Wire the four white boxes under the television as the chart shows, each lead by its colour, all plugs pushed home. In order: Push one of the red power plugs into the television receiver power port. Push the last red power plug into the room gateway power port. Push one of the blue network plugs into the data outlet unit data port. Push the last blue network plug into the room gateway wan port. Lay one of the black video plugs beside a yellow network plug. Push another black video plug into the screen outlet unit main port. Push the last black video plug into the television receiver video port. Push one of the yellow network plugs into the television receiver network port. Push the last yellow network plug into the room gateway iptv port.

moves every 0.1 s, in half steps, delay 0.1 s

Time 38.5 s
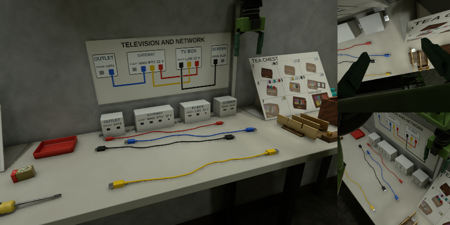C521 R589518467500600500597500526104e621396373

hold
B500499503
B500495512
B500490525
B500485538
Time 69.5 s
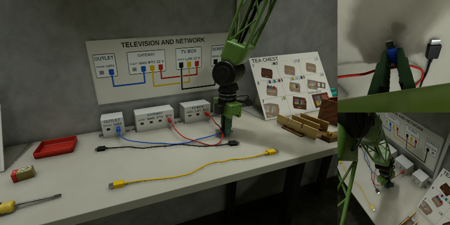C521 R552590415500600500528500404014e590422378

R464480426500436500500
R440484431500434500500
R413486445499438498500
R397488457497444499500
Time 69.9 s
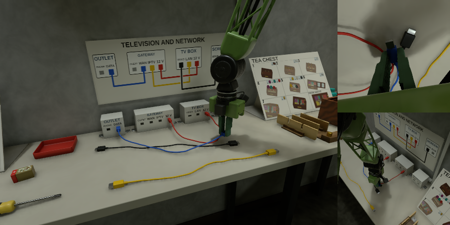C521 R545584400500600501569500427014e587418367

R386488473498448501500
R384490491499448503500
R387490516501450502500
R394492542500450500500
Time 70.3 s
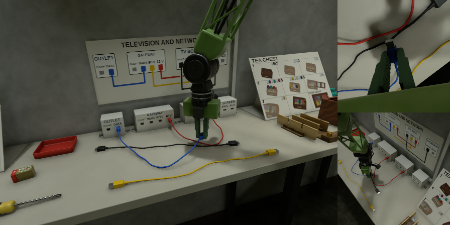C521 R521581393500600500592499460014e576422359

R400490561500452500500
R405494572501454502500
R409496576501456502500
R410496578501458502500
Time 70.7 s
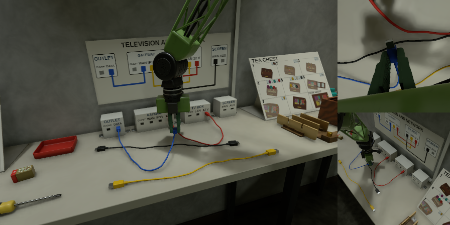C521 R500579405501600500600499495014e567432363

R420506580501462502500
R432516577501470502500
R455524565501482502500
R477526546
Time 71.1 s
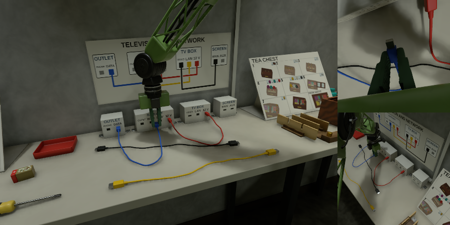C521 R482580421501600500597499523014e559447372

R493518523
hold
R502500499500500500500
R502498499
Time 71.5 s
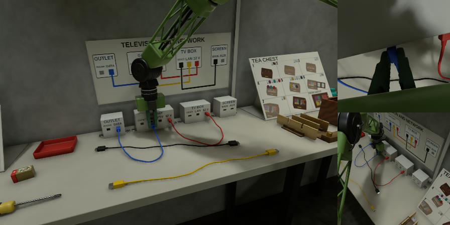C521 R479584428500600500596500526014e557453376

hold
R500498504
R498500510
R498500510
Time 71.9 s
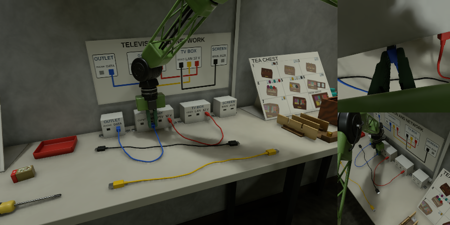C521 R479583428500600500596500526014e557453376

R498500510
R496500511
R497502512
R499500512
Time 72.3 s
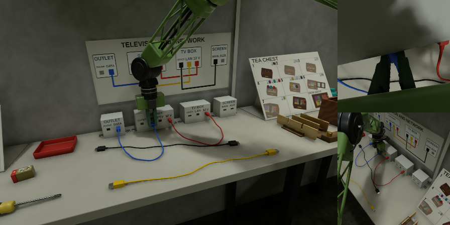C521 R479583430500600500596500526014e557454377

R497500512
R496500515
R496500515
R497500517
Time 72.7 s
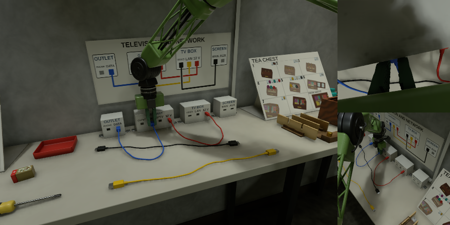C521 R478583431500600499596500526014e557456378

R495502518
R497500512
hold
hold
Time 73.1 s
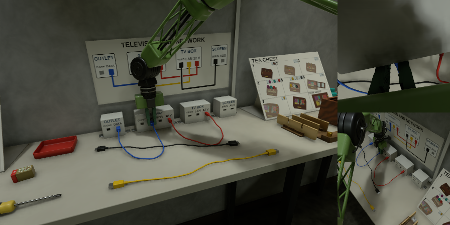C521 R478583433501600499596499526014e557457379

R497502508
R499502503503500501512
hold
hold
hold
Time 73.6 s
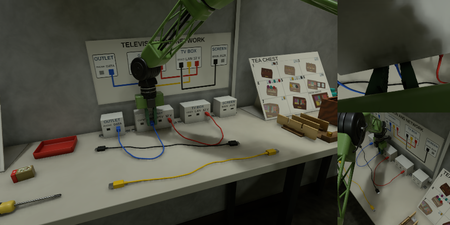C521 R478584433501600500597500526025e557456379

R499494498
R500476496501498502500
R495458489500494500505
R470458472500472500500
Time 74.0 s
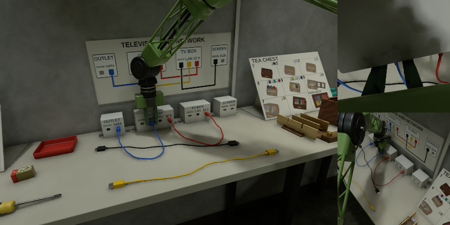C521 R478583433500600500596500526027e557455378

R440474455500448500500
R425486446500434500500
R422496445500430500500
R419506447500430500500
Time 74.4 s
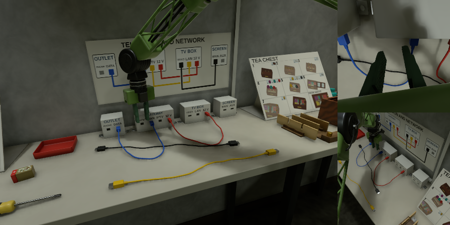C521 R469575426500600500586500551032e553455372

R419506447500430500500
R421506446500430500500
R421510448500430500500
R424516449500432500500
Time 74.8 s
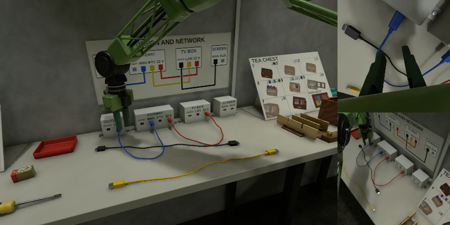C521 R452576415500600500549500587032e543464365

R430522453500436500500
R445526461501446502500
R462524474499460503500
R481514487498480501500
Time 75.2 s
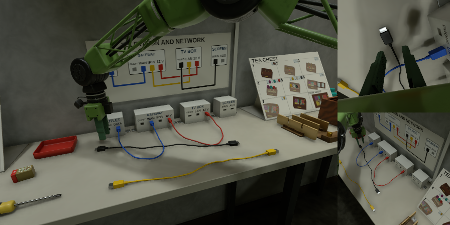C521 R436580403501600500498500600032e534476359

R492504497500494500500
hold
hold
R500520500
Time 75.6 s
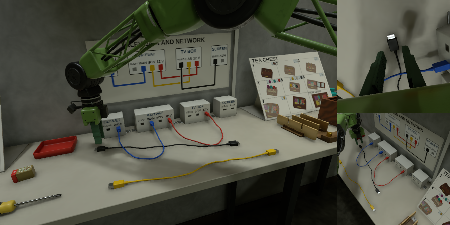C521 R433582401500600500488500599032e532479358

R500540500
R498548501
R500538500
R500522500
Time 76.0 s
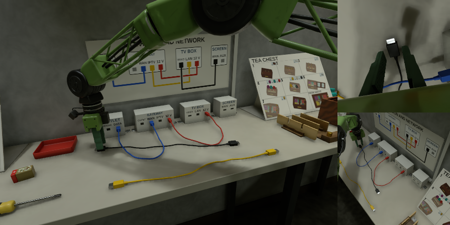C521 R433589401500600500489500599032e531483359

R500510500
hold
hold
R500500500500498500468
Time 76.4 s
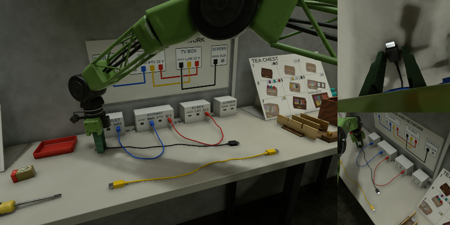C521 R433591401500600500489500599032e531484359

hold
hold
hold
hold
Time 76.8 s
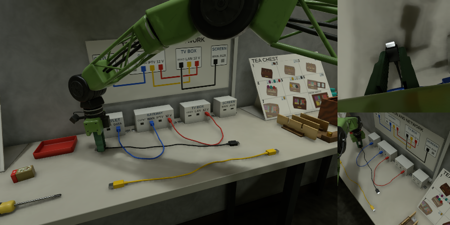C521 R433591401500600500488500599020e531484359

hold
R500492491
R502478475500498500500
R505468447500494500500
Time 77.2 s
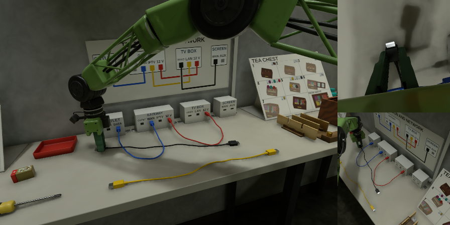C521 R433591401500600500488500599019e531483359

R507470413500490500500
R512476387500486500500
R515480379500484500500
R521486381500486500500
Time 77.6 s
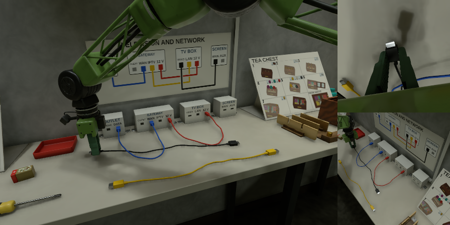C521 R434586387500600500482500598019e532471348

R527496385499486498500
R525506401499488498500
R520518427500492500500
R513530457498494501500
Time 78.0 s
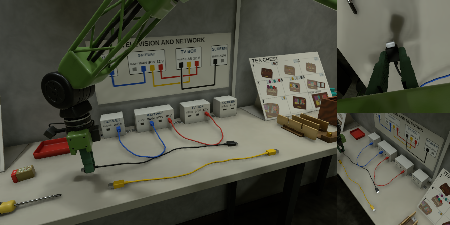C521 R440584360500600501471499596019e534459334

R507536481
R502532495
R499518498
hold
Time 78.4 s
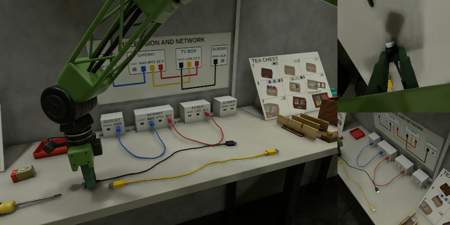C521 R441591354500600500468500595019e533460331

hold
hold
R501500502500500500512
hold
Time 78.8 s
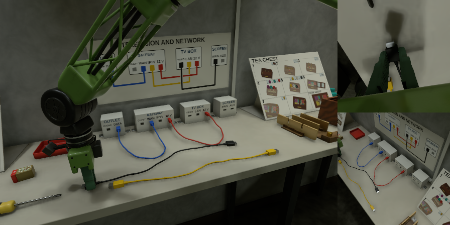C521 R441591354499600500468500595019e533461331

R500500500
hold
R500488500
R500464500
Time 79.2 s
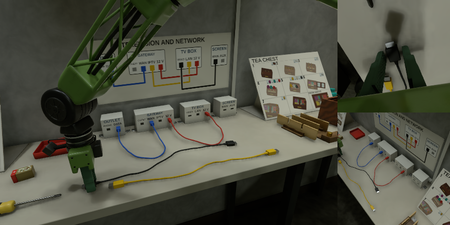C521 R441591354499600500468500595032e533461331

R508442503500508500500
R524430509500522500500
R546442519499540498500
R564470526499558498500
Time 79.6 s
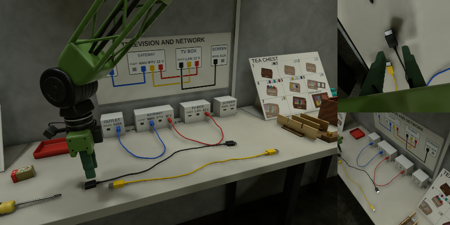C521 R445579355499600500479500598032e537453331

R575498530500568500500
R578504531500570500500
R579502530499570498500
R578504531499572498500
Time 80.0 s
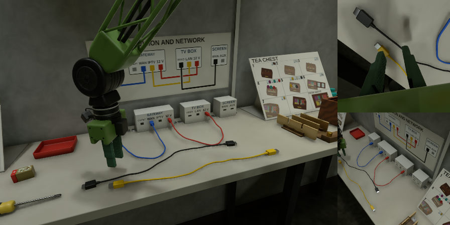C521 R461578362499600500528500596032e546443335

R578504531500572500500
R578502532500570500500
R579504530499570498500
R578502531499572498500
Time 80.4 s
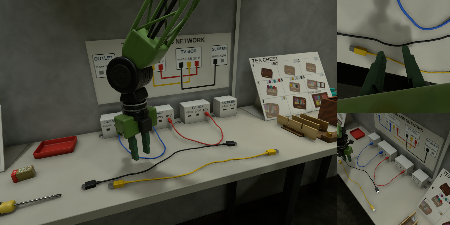C521 R477579368499600500573501568032e554435340

R578502531500572500500
R578502531500570500500
R578502531499570498500
R578504531499570498500
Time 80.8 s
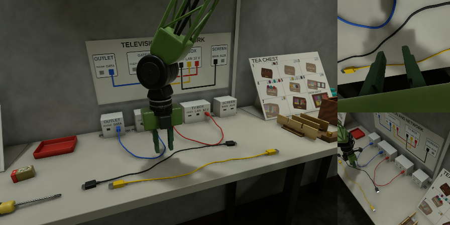C521 R494579375499600500598501522032e562428345

R579504530501572497500
R579502530502572499500
R578504531500570500500
R578504531500570500500
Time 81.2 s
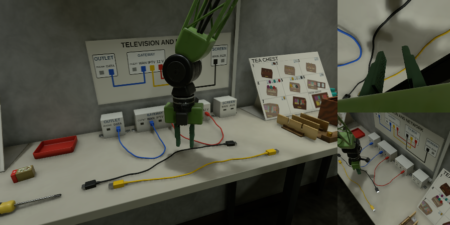C521 R511580381500600500595500469032e570423350

R578504531499572498500
R578504531499572498500
R578502532500570500500
R580502532500570500500
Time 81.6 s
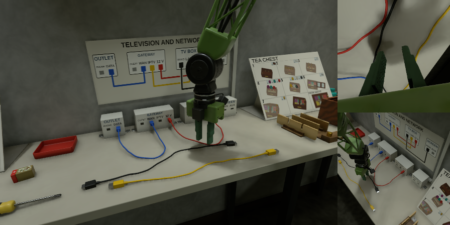C521 R528581388500600500566500425032e578419356

R578504531500570500500
R574504528499568498500
R566502525499560498500
R553502520500548500500
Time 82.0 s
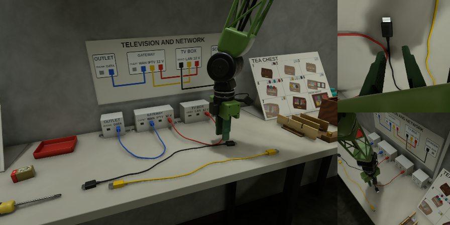C521 R544581394500600500521500402032e586416362

R534502513500530500500
R514500507
hold
R499500498502500499500
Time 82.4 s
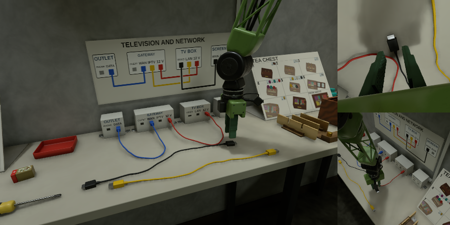C521 R550582397500600500503500400032e590415366

R500500500
hold
hold
R500520500
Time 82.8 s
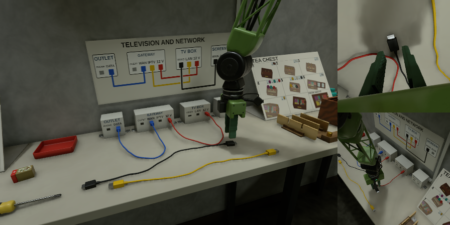C521 R550582397500600500502500400032e590415365

R500540500500498500500
R498548501
R500540500
R500524500
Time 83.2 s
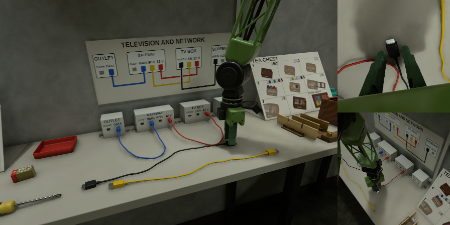C521 R550588397500600500503500400032e586419368

hold
hold
R500500500500500500468
hold
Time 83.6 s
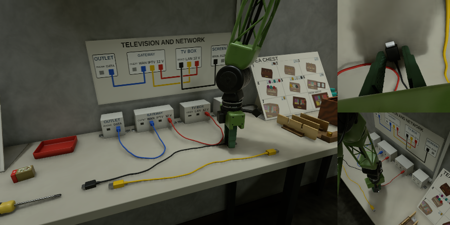C521 R550591397500600500503500400031e584421370

hold
hold
hold
hold
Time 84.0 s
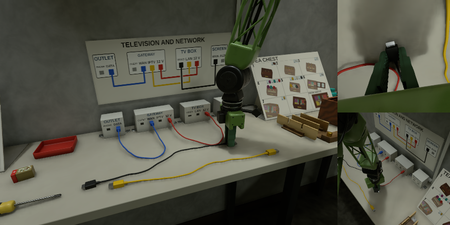C521 R550591397500600500503500400020e584421370

R503496501500498500500
R510482508500488500500
R521468517500476500500
R537468534500458500500
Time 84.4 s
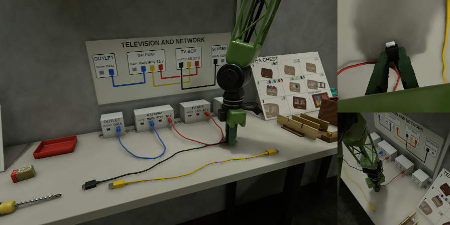C521 R551589398500600500509500400019e586420370

R551476549499440498500
R557482558499432498500
R554484557500430500500
R546486558500430500500
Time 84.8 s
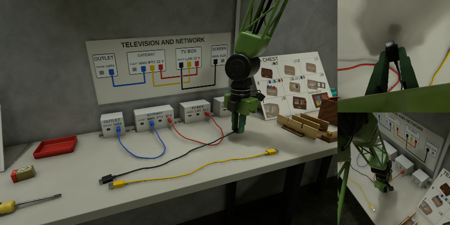C521 R560584407500600500545500411019e595416374

R536488560500430500500
R525486565500430500500
R516486570502428499500
R507488574502426499500
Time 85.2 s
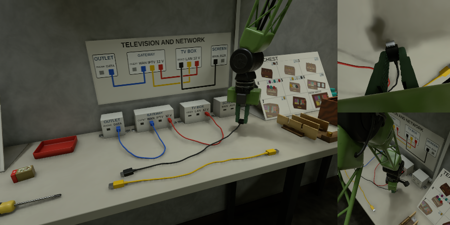C521 R569581422500600500587500451019e604415381

R498488578500424500500
R493492587500426500500
R488500594500428500500
R487512587500440500500
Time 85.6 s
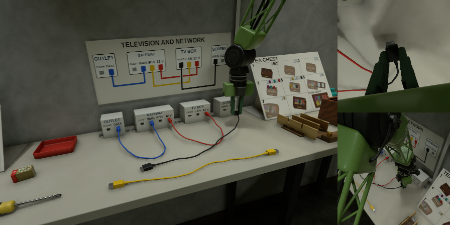C521 R568579439500600499600500504019e607418388

R487522568502466499500
R489524544503486501500
R496514520
hold
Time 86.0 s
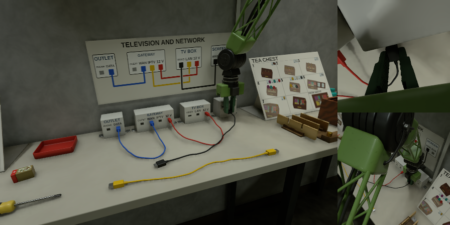C521 R566582452500600500596500526019e606426396

hold
hold
R499500503
R496498506
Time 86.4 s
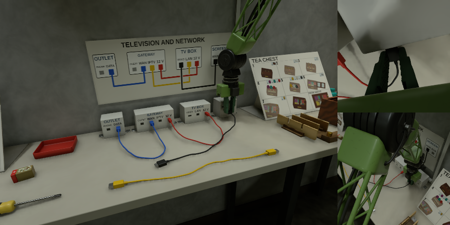C521 R566583452500600500596500527019e606426397

R495500509
R498500510
R499500512
R497498512
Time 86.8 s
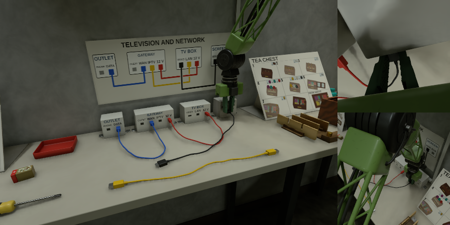C521 R565583454500600500596500527019e606427398

R494498511
R495498513
R496500515
R495500518
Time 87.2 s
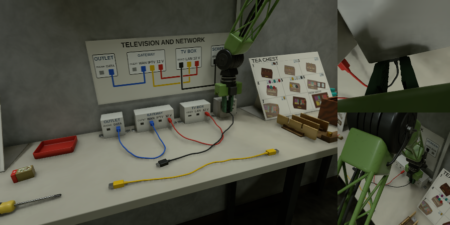C521 R565583455500600499596500527019e605428399

R496500515
hold
R495500513
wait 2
R497500508
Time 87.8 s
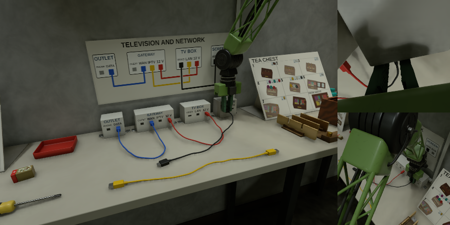C521 R565583456500600498596500527019e605429399

R497500503503500501512
hold
hold
R500500500
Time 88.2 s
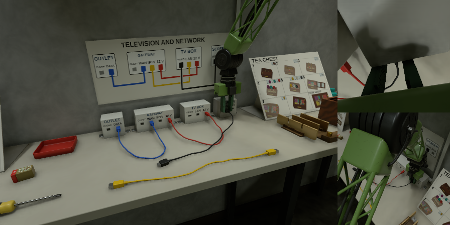C521 R565583457500600499596500527031e606428399

R501496497
R500478496
R494458487500496500515
R470450463500482500500
